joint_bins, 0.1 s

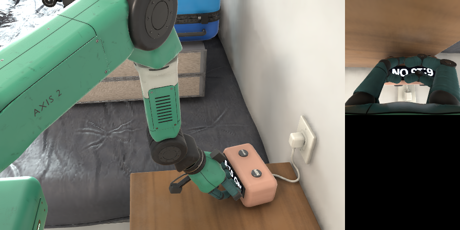R joints -51 73 100 -136 33 83, 498 386 27, 60 13 -79, -21 98 0, 0, tips 1 1 146, 18 11 108, -18 11 108, -18 -11 108. Torso joints 775. Camera 320 -195 715, 6 79 -61, 100 -8 -1

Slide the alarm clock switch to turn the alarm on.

128 128 128 128 128 128 0 128 128 128 128 128 128 128 128 128 128 128 128 128
